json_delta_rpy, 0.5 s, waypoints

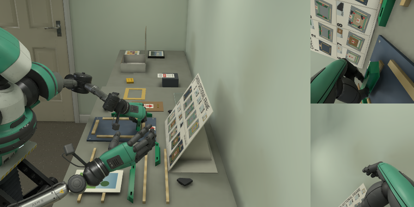R 566 -88 277, 10 98 17, 91 -16 38, 96, tips 15 -12 123, 21 106 124, 4 106 125, -13 107 122, -28 104 102. L 450 406 51, -10 67 -74, -97 -22 -6, 3, tips 16 -33 124, 17 -59 125, 6 -45 63, -10 -43 56, -22 -42 51. Base. Camera 815 -915 760, -20 89 -41, 98 22 2

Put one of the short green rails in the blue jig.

{"right": {"position": {"x": -0.3, "y": 0.6, "z": 0.2}}, "left": {"position": {"x": -0.5, "y": -0.3, "z": -9.1}, "rotation": {"roll": -0.4, "pitch": 0.4, "yaw": 0.0}, "grip": 0.00, "thumb": {"thumb_x": 1.9, "thumb_y": -15.2, "thumb_z": -5.1}, "index": {"index_x": 1.1, "index_y": 14.4, "index_z": -5.0}, "middle": {"middle_x": 0.0, "middle_y": 0.5, "middle_z": 0.2}, "ring": {"ring_x": -0.2, "ring_y": -0.3, "ring_z": -0.3}, "little": {"little_x": 0.4, "little_y": 0.0, "little_z": 0.1}}}
